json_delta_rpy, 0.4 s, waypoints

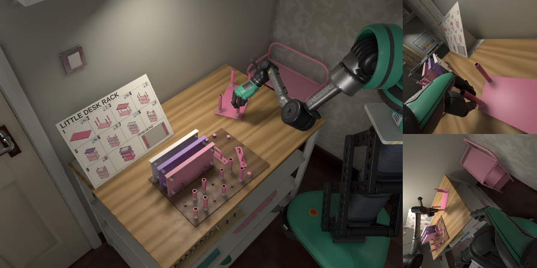R 306 -51 255, -49 86 -13, 64 26 -72, 96, tips 15 -12 123, 21 106 124, 4 106 125, -13 107 122, -28 104 102. L 309 562 86, 0 9 -100, 40 -92 -8, 7, tips 15 -35 124, 24 -57 126, 6 -56 125, -10 -43 55, -22 -42 51. Base. Camera -848 728 1152, 68 0 -74, 0 -100 -1

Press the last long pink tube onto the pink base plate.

{"right": {"position": {"x": -0.2, "y": 0.0, "z": 0.1}, "thumb": {"thumb_x": -0.1, "thumb_y": 0.1, "thumb_z": 0.0}}, "left": {"position": {"x": -0.1, "y": 0.2, "z": -3.7}, "grip": 0.00, "thumb": {"thumb_x": 2.5, "thumb_y": -15.0, "thumb_z": -5.0}, "index": {"index_x": -2.4, "index_y": 13.5, "index_z": -5.0}, "middle": {"middle_x": -0.5, "middle_y": 4.5, "middle_z": -2.0}, "ring": {"ring_x": -0.3, "ring_y": 0.5, "ring_z": 0.2}, "little": {"little_x": 0.7, "little_y": 0.9, "little_z": 0.7}}, "base": {"forward": -0.1, "left": 0.1, "turn_left": 0.0}}
